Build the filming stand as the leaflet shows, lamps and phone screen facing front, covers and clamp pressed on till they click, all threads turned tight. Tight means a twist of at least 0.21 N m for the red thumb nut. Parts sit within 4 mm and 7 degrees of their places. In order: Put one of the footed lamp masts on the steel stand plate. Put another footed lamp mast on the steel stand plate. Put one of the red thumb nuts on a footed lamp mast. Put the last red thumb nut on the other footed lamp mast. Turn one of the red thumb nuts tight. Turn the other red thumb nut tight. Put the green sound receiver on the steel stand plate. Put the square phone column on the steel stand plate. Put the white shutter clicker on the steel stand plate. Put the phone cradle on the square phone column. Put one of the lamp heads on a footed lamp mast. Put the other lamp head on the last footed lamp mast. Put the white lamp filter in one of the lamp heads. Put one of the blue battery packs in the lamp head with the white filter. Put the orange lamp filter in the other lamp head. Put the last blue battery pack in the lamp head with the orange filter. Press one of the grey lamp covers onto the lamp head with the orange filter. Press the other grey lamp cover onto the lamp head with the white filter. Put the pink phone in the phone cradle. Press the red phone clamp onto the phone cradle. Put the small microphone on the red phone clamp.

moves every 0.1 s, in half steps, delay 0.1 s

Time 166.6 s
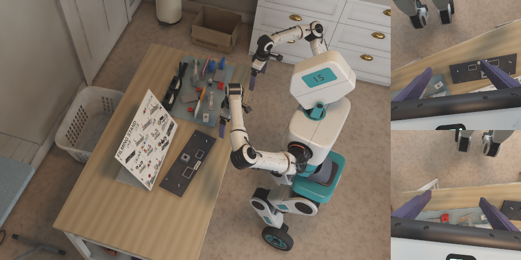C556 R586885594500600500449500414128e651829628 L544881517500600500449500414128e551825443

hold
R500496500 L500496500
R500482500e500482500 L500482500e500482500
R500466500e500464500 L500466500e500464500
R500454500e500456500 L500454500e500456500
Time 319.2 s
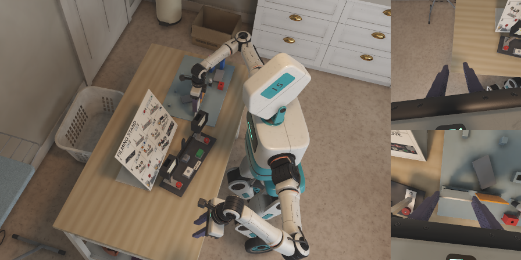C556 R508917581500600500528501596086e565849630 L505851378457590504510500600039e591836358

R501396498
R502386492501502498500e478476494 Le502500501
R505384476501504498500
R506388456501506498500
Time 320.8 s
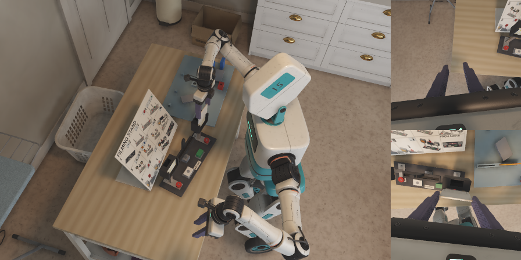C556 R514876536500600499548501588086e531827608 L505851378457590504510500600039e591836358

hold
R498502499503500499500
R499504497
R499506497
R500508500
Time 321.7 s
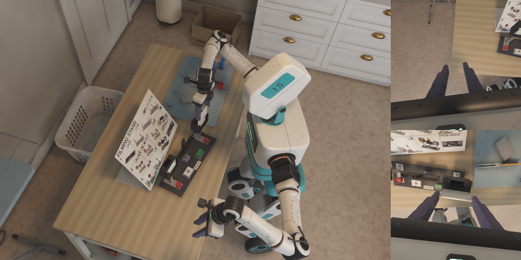C556 R514879536500600501548499588086e530828607 L505851378457590504510500600039e591836358

R500512500
R500512500
R500512500
R500510500
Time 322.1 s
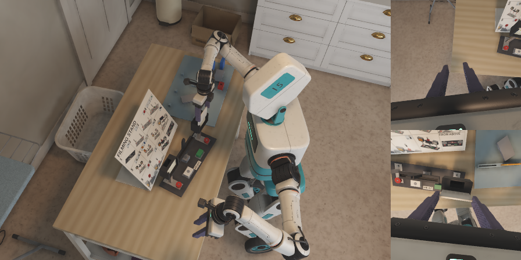C556 R514882536500600500548500588086e530830608 L505851378457590504510500600039e591836358

R500510500
R500510500
R500512500
R500512500
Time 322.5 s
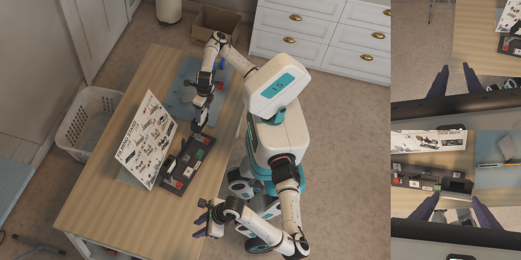C556 R514884536500600501548499588086e530831608 L505851378457590504510500600039e591836358

R500510500
R500510500
R500512500
R500512500
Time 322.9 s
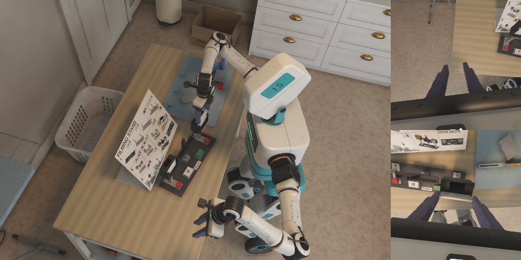C556 R514887536500600500548499588086e530832608 L505851378457590504510500600039e591836358

R500510500
R500510500
R500512500
R500512500
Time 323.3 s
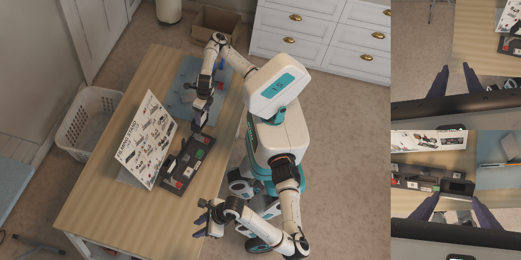C556 R514890536500600501548499588086e530833608 L505851378457590504510500600039e591836358

R500510500
R500510500
R500510500
R500510500
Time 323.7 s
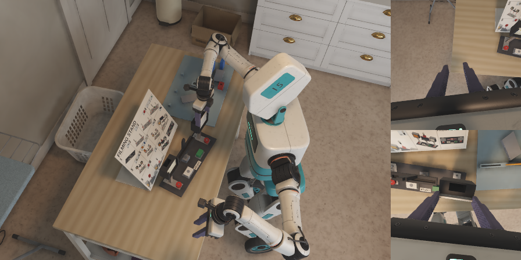C556 R514892536500600501548499588086e530834609 L505851378457590504510500600039e591836358

R500510500
R500508500
hold
hold
R500500500
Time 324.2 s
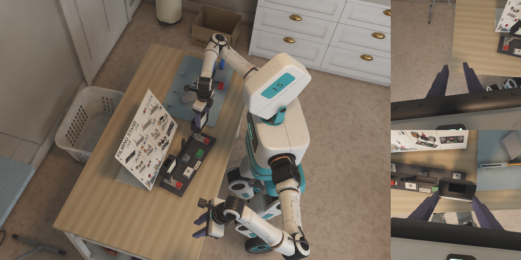C556 R514893536500600500548500588086e530835609 L505851378457590504510500600039e591836358

hold
hold
hold
R500500500500500500513
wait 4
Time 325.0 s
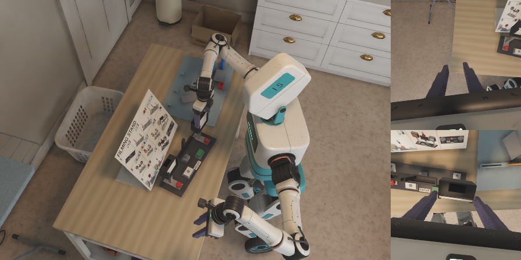C556 R514893536500600500548500588099e530835609 L505851378457590504510500600039e591836358

R500488500
R500468500
R503456517500498500500
R510456543500498500460
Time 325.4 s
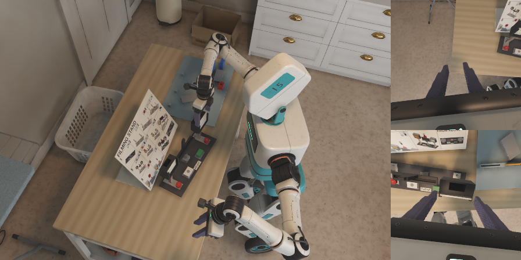C556 R514887538500600500547500588099e531833609 L505851378457590504510500600039e591836358

R517476575500498500460
R522504600500498500460
R527522613500498500500
R527526618501496498500
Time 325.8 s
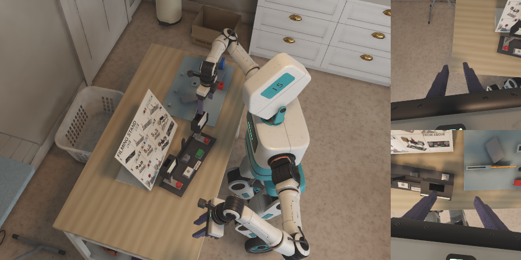C556 R519886558499600499546501589080e550839624 L505851378457590504510500599039e591836358

R525524617503496499478
R525524617
R527526618503498499500
R527526618501496498500e615536510
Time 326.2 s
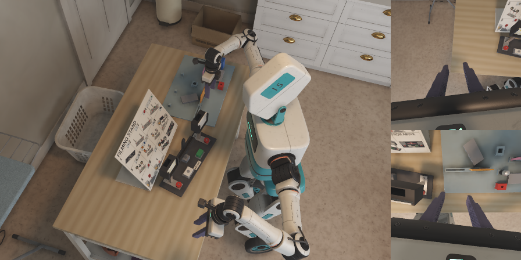C556 R525892583500600499544501590058e578848632 L505851378457590504510500599039e591836358

R525526617e606532501
R524526614502498501500e601514494
R525526617502496501500e593484488
R524526619e583464485 Le500502500
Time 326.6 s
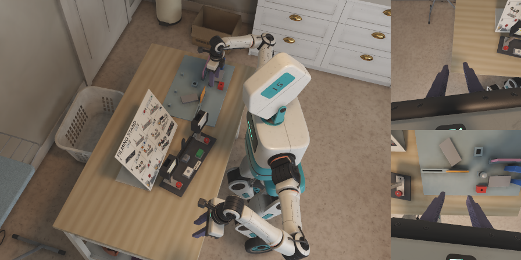C556 R532898609500600499541501591058e601851630 L505851378457590504510500600039e591836358

R524524619504498502500
R524524619504496502500
R524524619
R524526619502498501500e516500495
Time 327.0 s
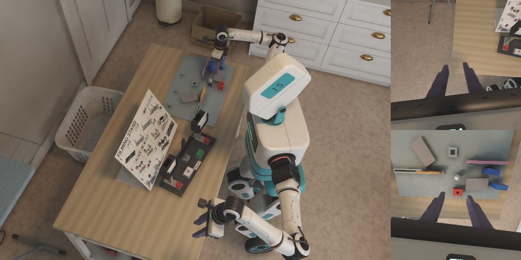C556 R538903635500600499539501592058e612847627 L505851378457590504510500600039e591836358

R522526618502498501500e505504498
R522526618502496501500e495500502
R523534612e486504506
R519544601503498499500
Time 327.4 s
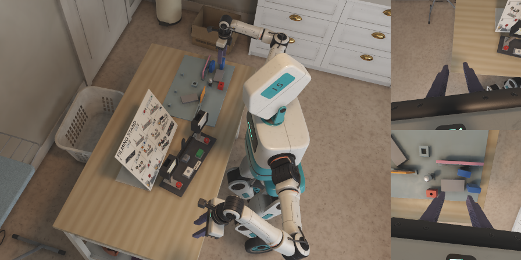C556 R544909660500600499537501593058e611848627 L505851378457590504510500600039e591836358

R511550572
R505552536
R498538513
hold
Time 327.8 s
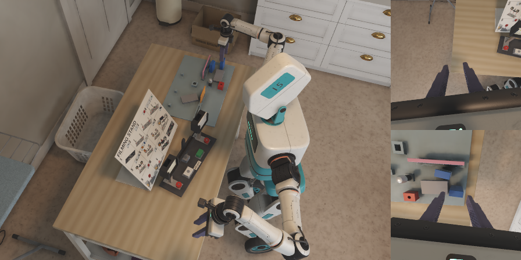C556 R546919670500600499537501593058e608848628 L505851378457590504510500600039e591836358

hold
hold
R500504500
R500516500
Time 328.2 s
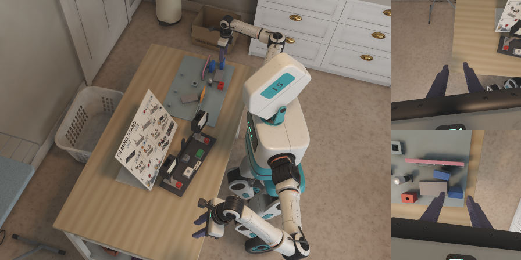C556 R546920670500600500537500593058e608848628 L505851378457590504510500600039e591836358

R501528498
R501530498502498501500
R500528500502498501460e499512497
R500516500500500500460e501510498
